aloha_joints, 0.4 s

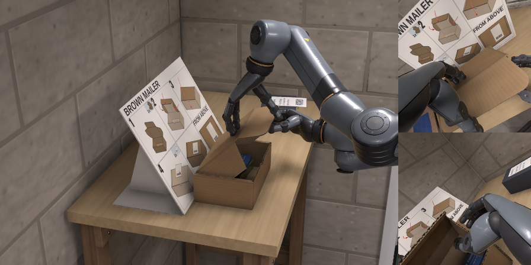R joints -4 14 -28 108 -68 -56 162, 584 -192 137, 97 21 -12, 21 -98 2, 31, tips 17 23 124, 26 71 125, 6 71 125, -15 71 121. L joints 73 13 -45 76 51 -102 52, 604 -76 199, -36 6 -93, -92 16 36, 96, tips 17 9 123, 29 -104 124, 6 -107 125, -18 -103 121. Torso joints 667. Base. Camera 598 1235 773, 10 -90 -42, -99 -10 -2
[1.274, 0.226, -0.781, 1.327, 0.891, -1.789, 0.903, 1.00, 0.017, 0.009, 0.123, 0.029, -0.104, 0.124, 0.006, -0.107, 0.125, -0.018, -0.103, 0.121, -0.077, 0.245, -0.485, 1.892, -1.187, -0.972, 2.826, 0.32, 0.017, 0.023, 0.124, 0.026, 0.071, 0.125, 0.006, 0.071, 0.125, -0.015, 0.071, 0.121, 0.667, 0.000, 0.000, 0.000]

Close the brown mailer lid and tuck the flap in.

[1.289, 0.222, -0.788, 1.304, 0.908, -1.785, 0.902, 0.97, 0.017, 0.009, 0.123, 0.029, -0.102, 0.125, 0.006, -0.101, 0.124, -0.017, -0.103, 0.121, -0.079, 0.264, -0.481, 1.887, -1.195, -0.952, 2.842, 0.32, 0.018, 0.023, 0.124, 0.026, 0.070, 0.125, 0.006, 0.070, 0.125, -0.015, 0.070, 0.121, 0.667, 0.000, 0.000, 0.000]
